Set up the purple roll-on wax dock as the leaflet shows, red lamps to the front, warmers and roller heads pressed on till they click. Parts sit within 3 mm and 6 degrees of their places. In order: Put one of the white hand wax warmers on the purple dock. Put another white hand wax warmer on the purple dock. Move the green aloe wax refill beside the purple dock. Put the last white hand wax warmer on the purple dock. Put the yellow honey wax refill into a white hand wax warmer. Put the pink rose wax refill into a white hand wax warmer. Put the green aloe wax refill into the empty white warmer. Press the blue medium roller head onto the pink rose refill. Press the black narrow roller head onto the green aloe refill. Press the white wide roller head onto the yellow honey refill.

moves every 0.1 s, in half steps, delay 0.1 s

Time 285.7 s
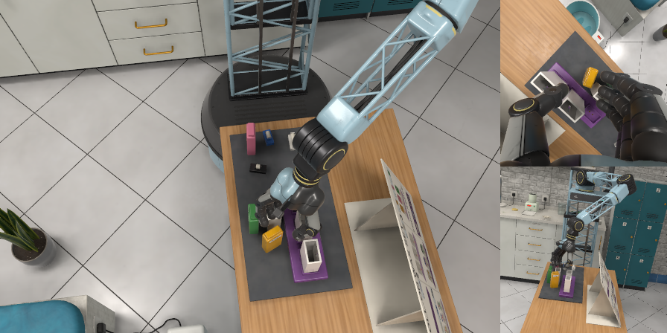C564 R515766347479596480430500571053t500460676i530537678m500537678r470537677e600638430

R471504523503540496500e495514495
R469502523503540496500e495514495
R469502523503540496500
R472502521503540496500
R472504521503542496500
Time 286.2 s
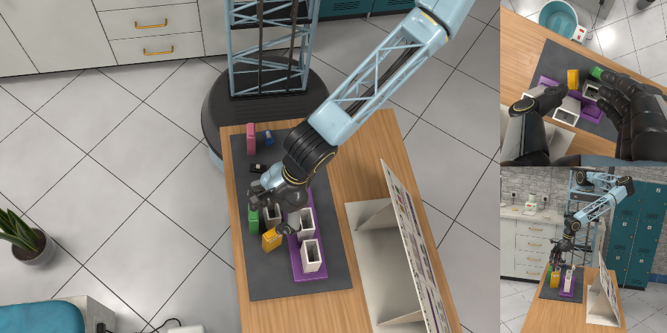C564 R508767353477597490459500591053t500461676i530537678m500537678r470537677e598641428

R472504521503542496500e490516488
R471504523503540496500
R474504520501536496500
R477502514500528498500
R486502510500518498500
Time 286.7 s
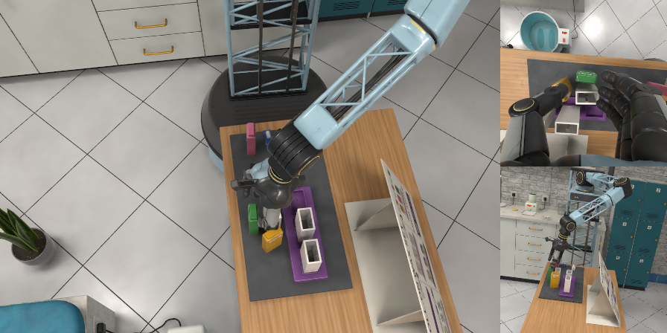C564 R501768358478597498491500600053t500461676i530537678m500537678r470537677e594643425

R495502505
R500500500500502500500
hold
hold
Ri500501501r500501501
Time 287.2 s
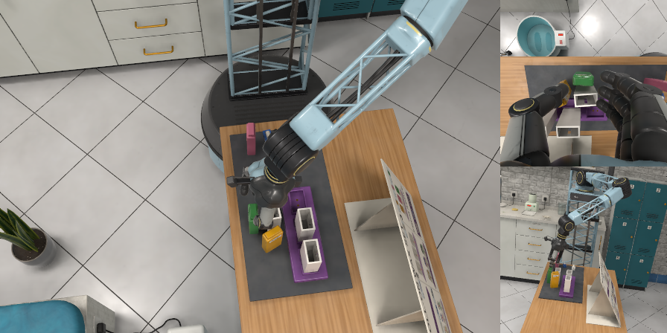C564 R501768359478597499495500600053t500460676i530537678m500537678r470537678e594643424

Rt500492503i500513503m500508502r500514503
Rt500475506i500540502m500525505r500540502
Rt500458503i500563492m500542502r500563492
Rt500455498i500571477m500541499r500571477
Rt500469495i500547479m500530495r500548478
Rt500482495r500522486
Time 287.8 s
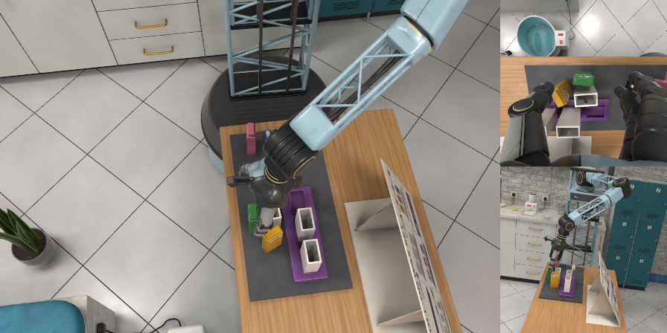C564 R501768359478597499495500600139t500418680i530610668m500581681r470610668e594643424

Ri500509493m500506498r500508493
hold
Rt500500499m500498500
Rt500505500m500494500
Rt500508500m500491500
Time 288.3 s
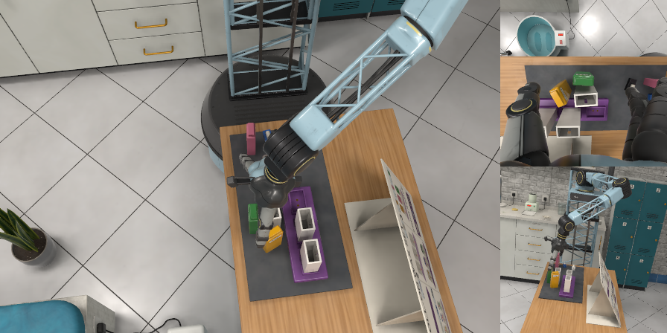C564 R501768359478597499495500600152t500408676i530625657m500589678r470624657e594643424

Rt500510500m500490500
Rt500511500m500490500
Rt500509500m500490500
Rt500507500m500490500
Rt500506499m500489499
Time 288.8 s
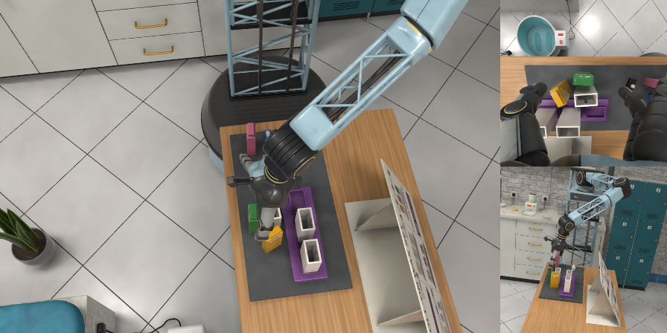C564 R501768359478597499495500600127t500423677i530625657m500573678r470624657e594643424

Rt500506499m500489499
Rt500507499m500489500
Rt500508500m500489501
Rt500508500m500489501
Rt500509500m500488500
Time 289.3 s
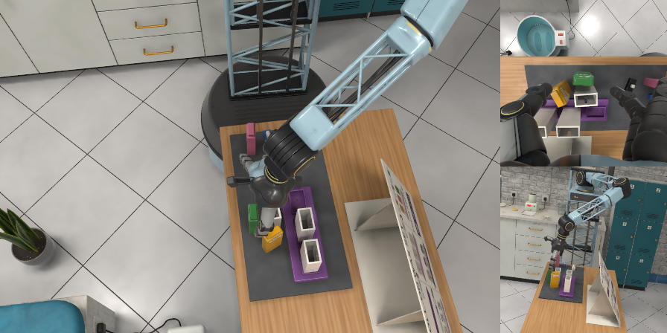C564 R501768359478597499495500600101t500432676i530625657m500556678r470624657e594643424

Rt500509500m500490500
Rt500509500m500496500
Rt500509500m500497500
Rt500509500
Rt500509500
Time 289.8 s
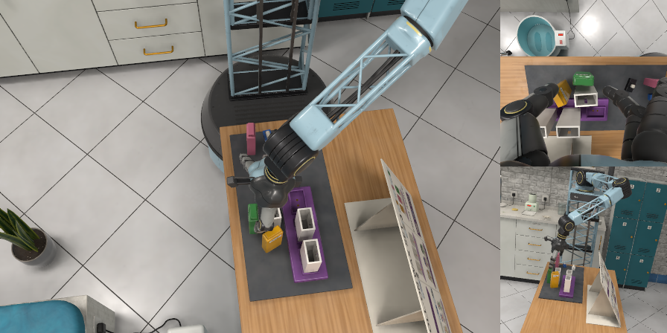C564 R501768359478597499495500600079t500444676i530625657m500546678r470624657e594643424

Rt500501500m500496500
Rt500508499i500497502m500485497r500496504
Rt500502500i500500499m500500499r500501500
Rt500503500i500501499m500500499
Rt500501500m500508501
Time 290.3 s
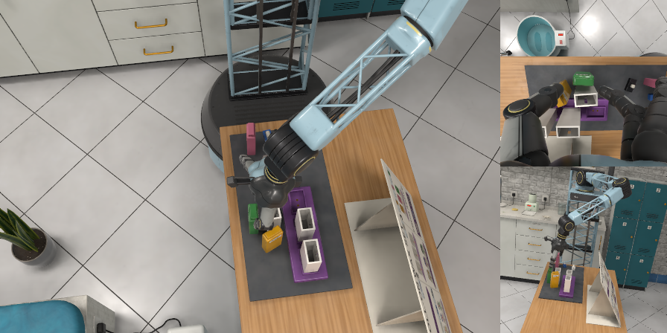C564 R501768359478597499495500600064t500452676i530623658m500539677r470624658e594643424

hold
hold
Rt500501500
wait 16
R496518501
R494536501
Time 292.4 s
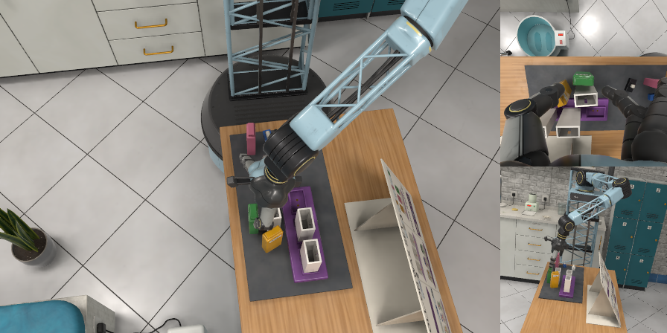C564 R501769359478597499495500600068t500453676i530625657m500544678r470624658e594644424

R490548500498500498500
R490546498e487536492
R491542503e492534497
R496532501
R496518499
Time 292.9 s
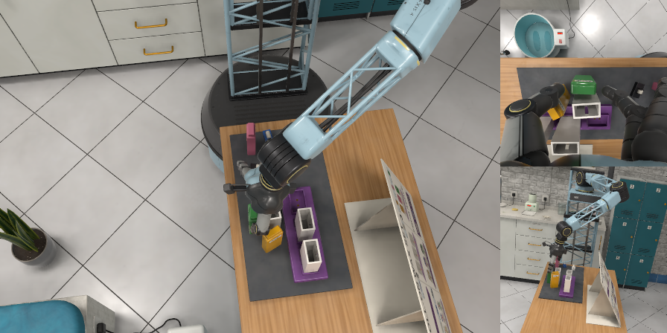C564 R499779359479598499495500600068t500453676i530625657m500544678r470624658e590651422

hold
hold
hold
hold
R500500500
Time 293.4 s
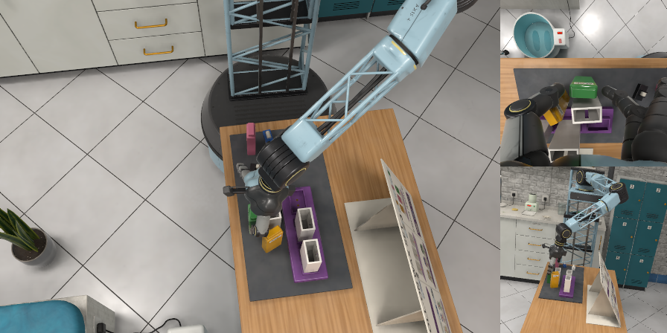C564 R498781359479598498495500600068t500453676i530625657m500544678r470624658e590652422

hold
Rt500503500m500497500r500501499
Rt500505500m500495500
Rt500505500
Rt500505500m500495500
Rt500505500m500495500
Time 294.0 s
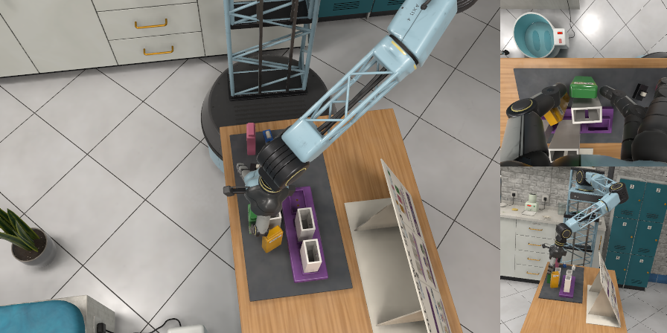C564 R499781359479598498495500600059t500457676i530625657m500540678r470623659e590652422

Rt500505500
Rt500505500m500495500
Rt500505500m500495500
Rt500505500
Rt500505500m500501500
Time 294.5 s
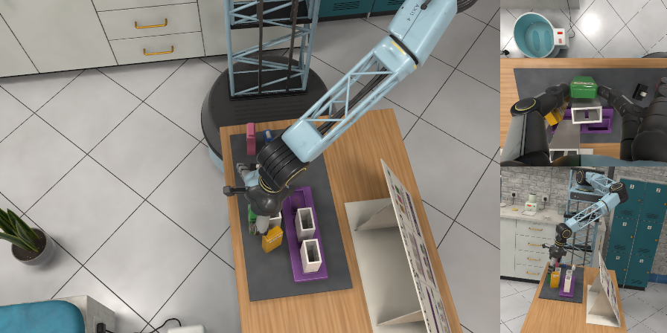C564 R499781359479598498495500600048t500463676i530625657m500534678r470623659e590652422

Rt500503499i500499501m500495499r500501499
Rt500506498i500494505m500489497r500498502
Rt500508498i500493506m500483496r500494505
Ri500493506r500491507
R500484500t500510498i500492506r500491507
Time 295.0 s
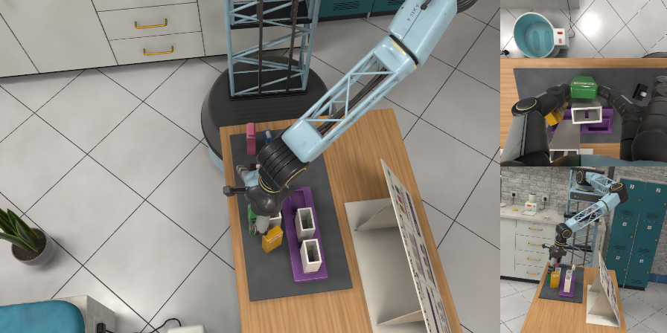C564 R499781359479598498495500600045t500464676i530619662m500533678r470616665e590652422

R500458500i500492506r500494504
R500430500i500492506r500497502
R500412500i500492505
R500406500i500492505r500501499e518446513
R500406498e519454516
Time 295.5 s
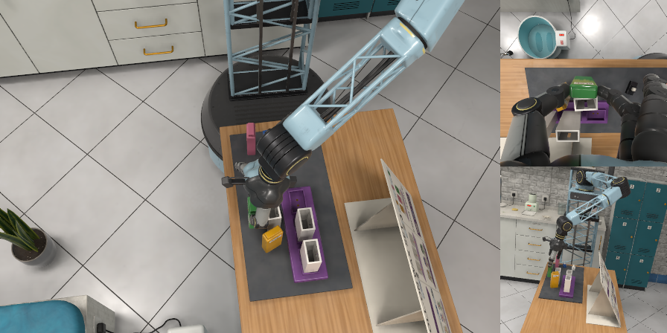C564 R499765359479598498494501600045t500465676i530606671m500533678r470605672e592640423

R502406502i500494503e519450518
R505404505e515442517
R520422522i500495502
R545448543i500495502
R568482563i500495502
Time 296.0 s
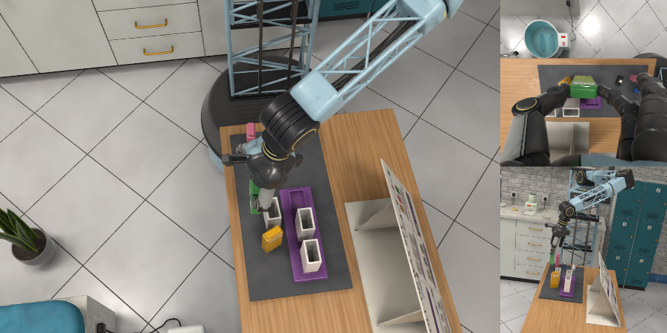C564 R503745363479598498494501600045t500465676i530598675m500533678r470603674e599626430

R576510573502498502500e568490563
R578530575e567502565
R580538575e565506567
R580534575e557500565
R579532577e557500569
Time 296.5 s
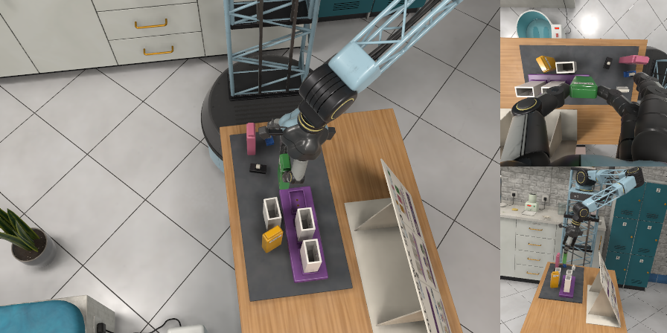C564 R522750381478598498493501600045t500465676i530595676m500533678r470603674e615625447

R577536577500498498500e553502569
R576540573e547506565
R566548563e541516556
R552560550e528530538
R534570535e515540517
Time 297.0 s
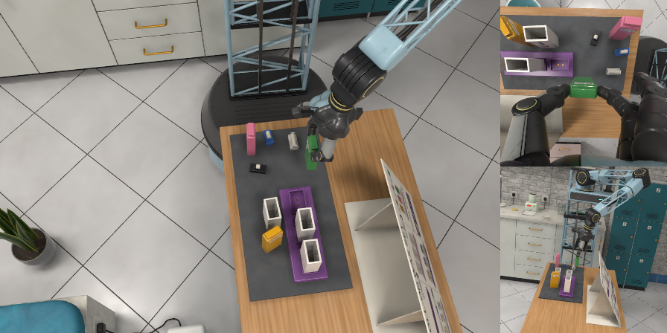C564 R540762398479598498493501600045t500465676i530595676m500533678r470603674e627628462

R519572518e504546499
R507568507e503548494
R502558502
R500542502
R500520500
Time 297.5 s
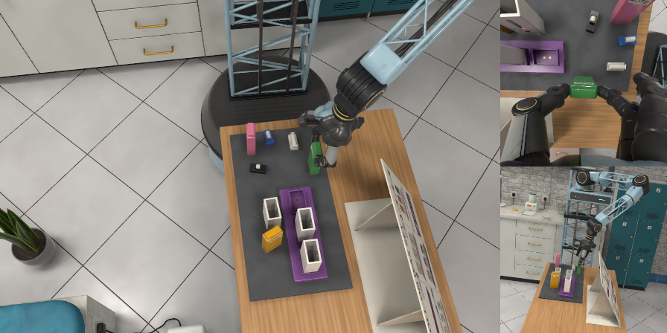C564 R543778401479598498493500600045t500465676i530595676m500533678r470603674e627638461

R500506500
hold
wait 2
R500504498500498500500
R500508498
R500510498
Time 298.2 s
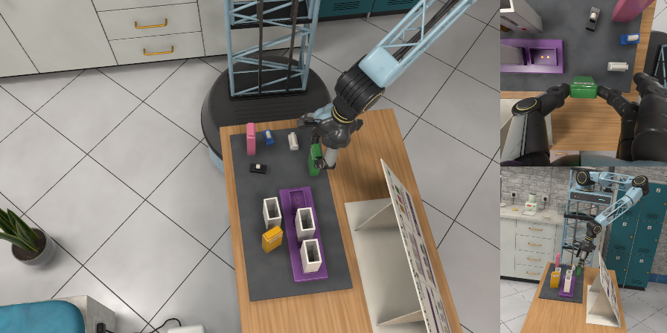C564 R543779401479598498492500600045t500465676i530595676m500533678r470603674e627640460

R500508500
R500508500
R500506500
R500504500
hold
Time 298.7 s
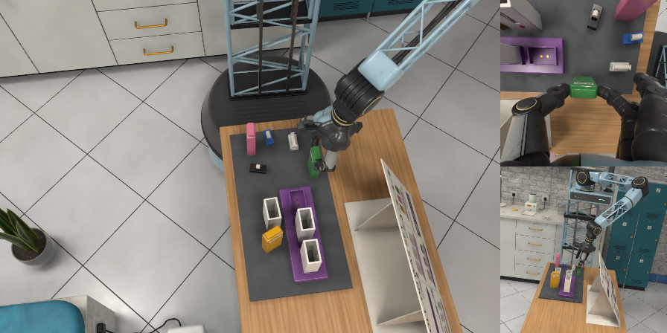C564 R543781400479598498492500600045t500465676i530595676m500533678r470603674e627641460

hold
Rt500505499m500492498r500503498
R500500502t500501500m500499500r500501500
Rt500499500m500501500
Rt500499500
Rt500499500m500501500
R498500500t500499500i500502499m500501500
Rt500495500i500507497m500505500r500504497
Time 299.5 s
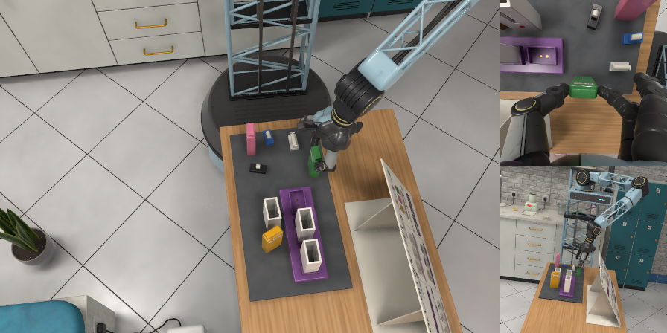C564 R543781401479598498492500600049t500463676i530595676m500535678r470603673e627640460

Rt500491500i500518490m500508500r500513491
Ri500520488r500514491
Rt500496500i500517488m500504500r500514490
Ri500513491r500510492
Ri500508493
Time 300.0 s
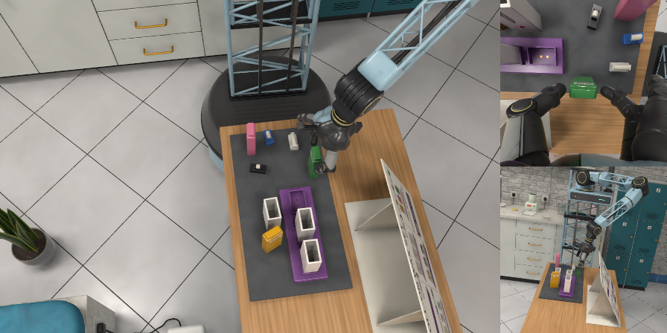C564 R543781400479598498492500600064t500455676i530617663m500542678r470618663e627640460

Ri500505496r500505496e492482488
Ri500503498e486468479
Rr500502498e479462472
R498498500r500502498e477462471
R500478500502500502500e486460487
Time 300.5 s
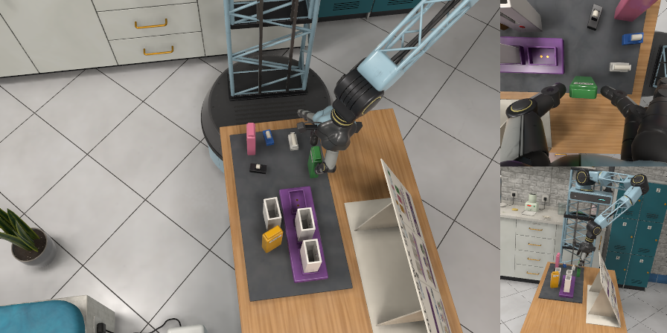C564 R543781400479598498492500600064t500455676i530625657m500542678r470623659e623634455

R498450498501498504500r500503497e504456513
R497436495499496514500
R492442490497494526500
R491458484496492536500
R489474482495492540500
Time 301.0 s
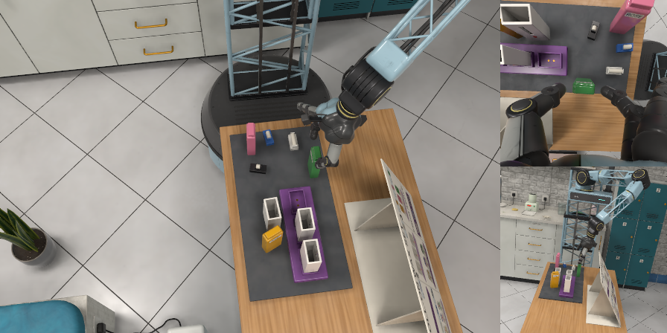C564 R541769399468595496488500599064t500455676i530625657m500542678r470622659e629630465

R487484481493492539500e557610600
R487486481492492541500e547620600
R487486481491488541500e535626600
R485486481491486539500
R479488480491482537500e512606577
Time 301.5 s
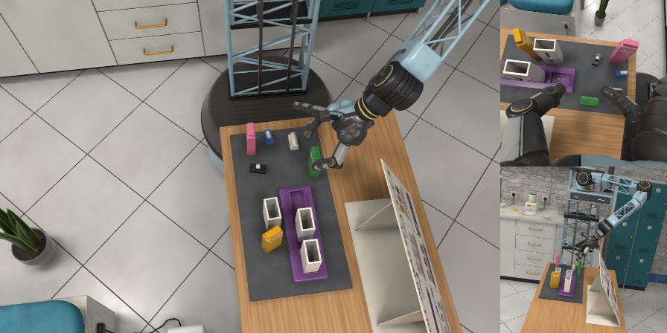C564 R537765394439578488480500598064t500455676i530624657m500542678r470622659e639657488

R477492480490478535500e505580560
R476494475489472528500e504556547
R476494475490468523500e503530531
R474496477493464515500e503496507
R473500479494462509500e501456474
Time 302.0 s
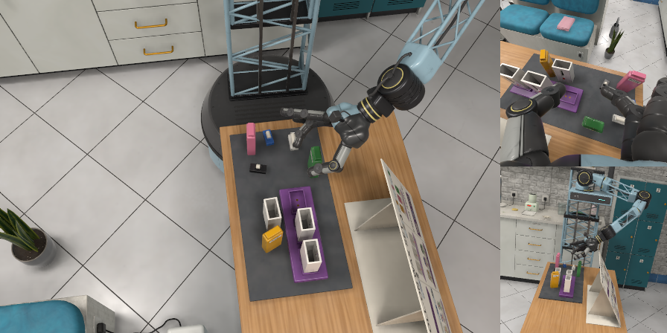C564 R532762388427560467459500591064t500455676i530624657m500542678r470622659e640667497

R475502481497464504500e495424440
R479502484500468500500
R478500486500470500500
R480502486500470498500
R480502486501470496500e439398375
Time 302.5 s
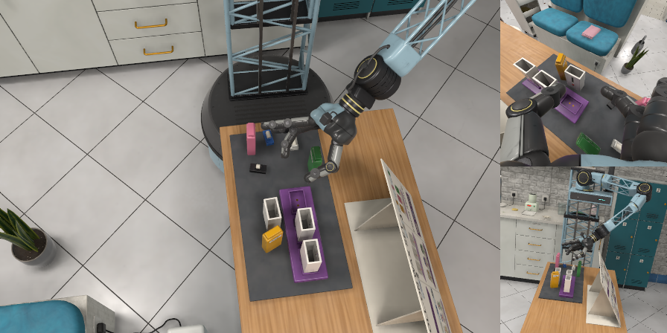C564 R526762383438558447435500576064t500455676i530624657m500542678r470622659e634643474

R481502484503468496500e430420382
R479504482503464496500e427442389
R475504479503462496500e424460395
R471506479505460495500e426478405
R473504479505458495500
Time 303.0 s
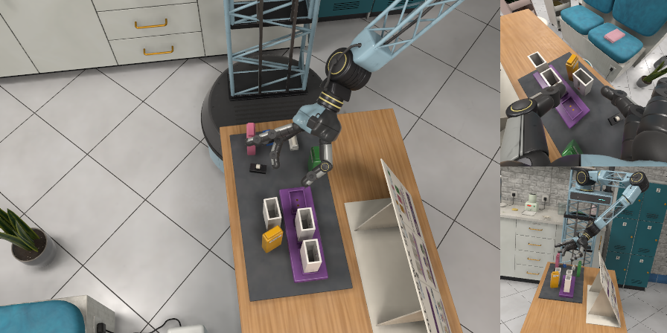C564 R522763378457560433415500553064t500455676i530624657m500542678r470622659e618631448

R473504481505458497500
R473504479505460497500
R471506479505460497500e436522436
R471504479505460497500e439530442
R469506478504458499500e439536444
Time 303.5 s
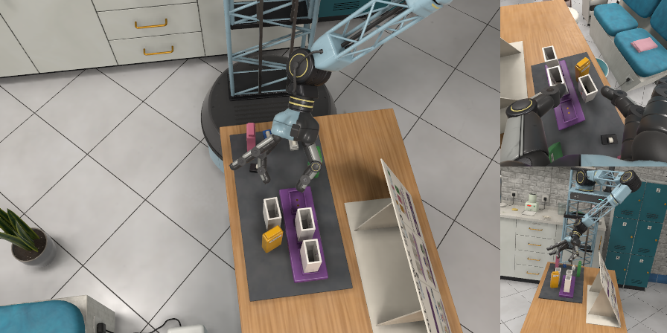C564 R516764373484564425402500521064t500455676i530624657m500542678r470622659e603634432

R472504477504458499500e440534448
R469504478504460499500e440538452
R473506481504464499500e446538460
R480516486502472498500e457542468
R487522492502482500500
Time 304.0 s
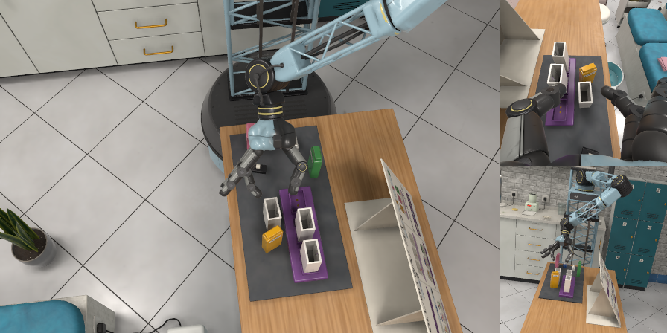C564 R511765367509567426401501488064t500455676i530624657m500542678r470622659e590642421

R493518495
R496504497500496500500
R498502500
hold
hold
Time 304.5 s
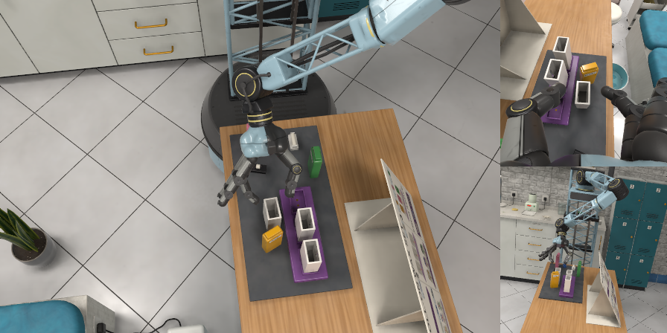C564 R510768366514567427402501482064t500455676i530624657m500542678r470622659e587645420

hold
R501522496500502500500
R501544492e498534500
R502560490502502500500e494546499
R502560490e494546499
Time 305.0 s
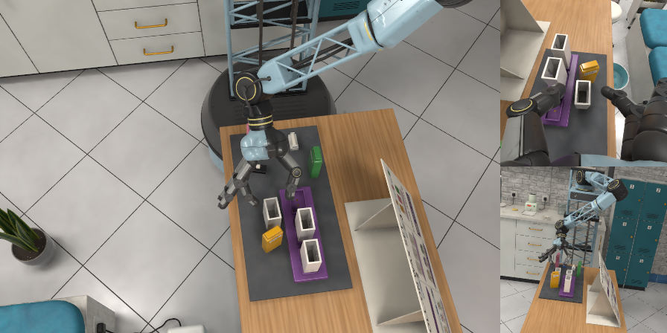C564 R510774365513567427402501483064t500455676i530624657m500542678r470622659e587651420

R501552492e492540499
R501540494
R501522496
hold
hold
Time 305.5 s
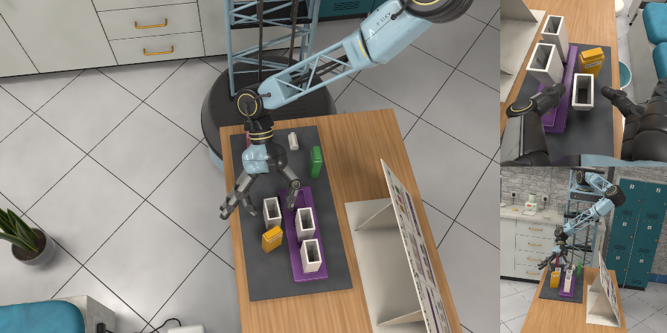C564 R510784363513567427401501483064t500455676i530624657m500542678r470622659e585657419

R500500500
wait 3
Rt500504500m500497500r500503497
Rt500505500m500495500
Rt500505500
Rt500505500m500495500r500503497
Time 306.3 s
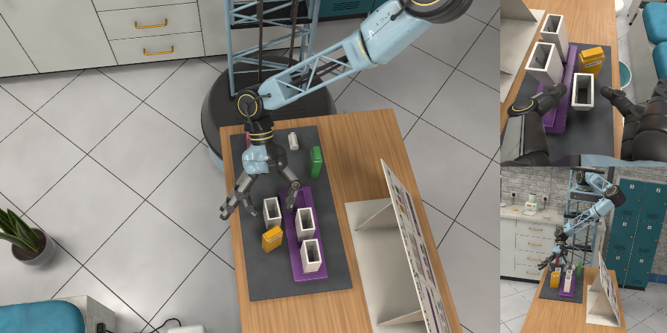C564 R510784363513568427401501483056t500459676i530624657m500539678r470622660e585657419

Rt500505500m500495500
Rt500505500m500495500
Rt500505500m500495500
Rt500505500m500495500
Rt500505500m500496500
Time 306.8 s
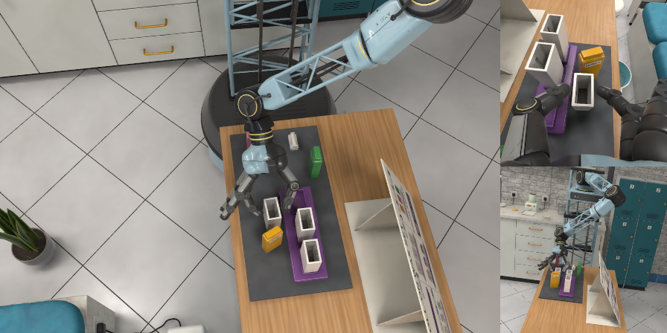C564 R510784363513568427401501483043t500465676i530624657m500532678r470621660e585657419

Rt500505500m500496500
Rt500505500m500496500
Rt500505500m500496500
Rt500505500m500496500
Rt500501500m500500501
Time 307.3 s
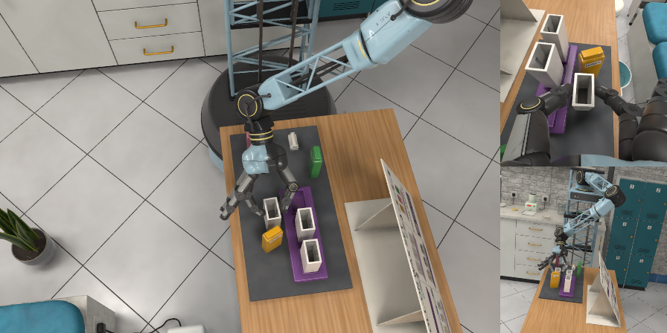C564 R510784363513568427401501483032t500472676i530624657m500527678r470621660e585657419

Rt500507498i500499501m500489497r500502498
Rt500514495i500495504m500478492r500499501
Rt500519493i500491507m500471488r500495504
Ri500492507r500493506
R500486500t500519493i500492506m500471488r500492506
R500464500i500492506r500493505e506472501
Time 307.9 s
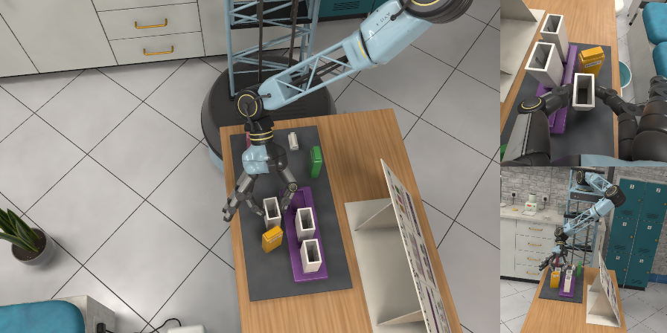C564 R510784363513568427401501483029t500473675i530615665m500525678r470613667e585657419

R503440507i500492505e515452505
R507426518i500492505r500499501e523442510
R515434539500502500500i500493504e531448518
R525452562i500492504e538460523
R536480580500504500500e543482530
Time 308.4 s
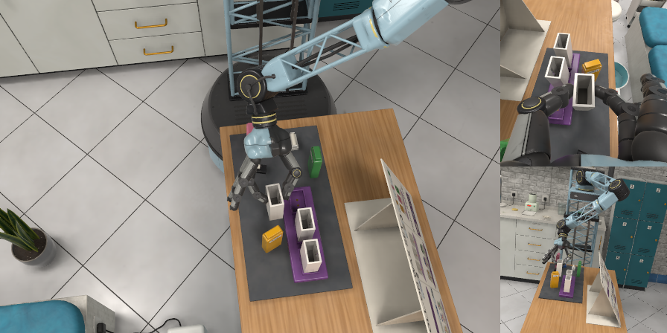C564 R513769371512568427401500484029t500473675i530603672m500525678r470608670e591645423

R546498584i500494503e547496533
R553508552500504500500i500494503e545494535
R561512499500506500500e541482534
R558516462e532480526
R539526462500504500500
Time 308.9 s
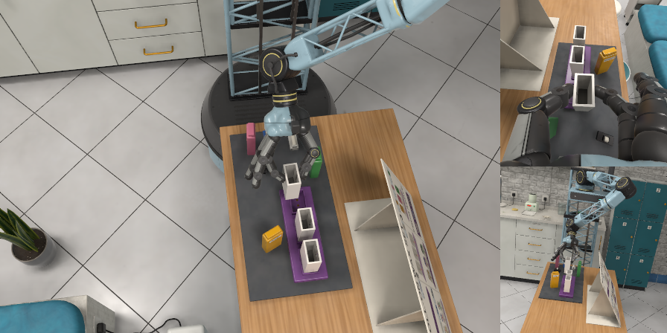C564 R526771378509567427401500488029t500473675i530595676m500525678r470608670e602642431

R518522479
R506514491
hold
hold
hold
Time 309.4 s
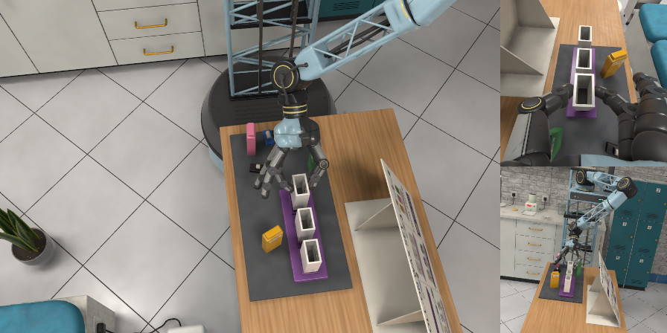C564 R529774375508567427401500489029t500473675i530595676m500525678r470608670e602642431

R502506498t500520493m500469487
R507514497502500502500t500521492m500468486r500499500
R504520499m500467486
R502520500r500498501
R498520502r500495503
R500520500e502524502
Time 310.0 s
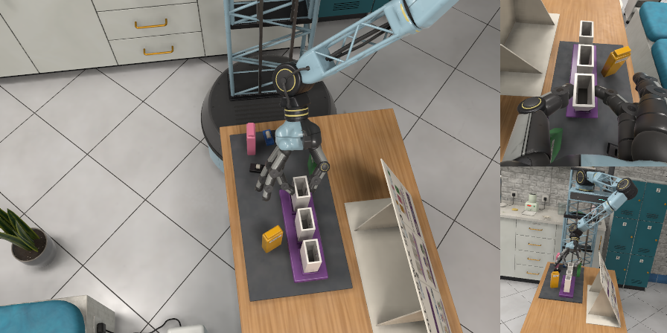C564 R529778375507568427401499489028t500473675i530595676m500525678r470607671e602645431

R500518500e503526505
R502516500
R500518500
R500522500
hold
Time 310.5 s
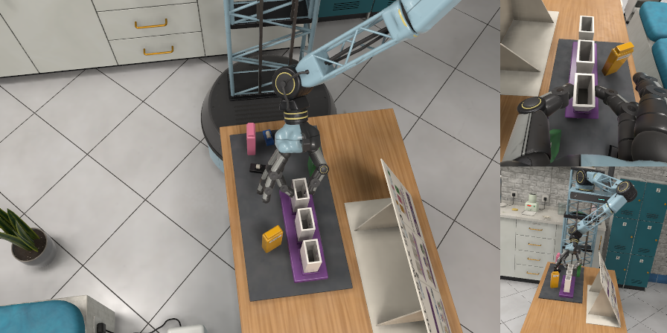C564 R529780375507567427401499489028t500474675i530595676m500525677r470602673e603649432

hold
hold
R502512498
R502506498
R502500498
R502496500
